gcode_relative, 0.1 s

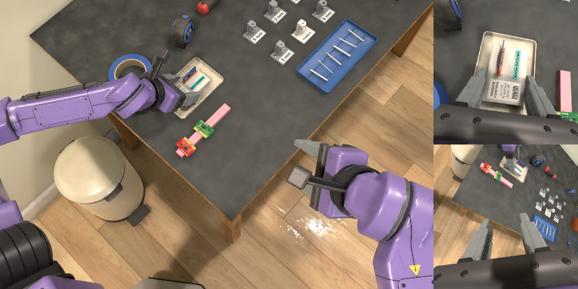R 531 76 276, 6 66 -75, 61 57 55, 45. L 518 438 25, 65 11 -75, 16 -99 0, 59. Camera 314 -30 910, 18 32 -93, 79 -61 -5

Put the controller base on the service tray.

T2 G91 G1 X-0.2 Y0.3 Z-0.4 A0.0 B0.0 C0.0 S49.3
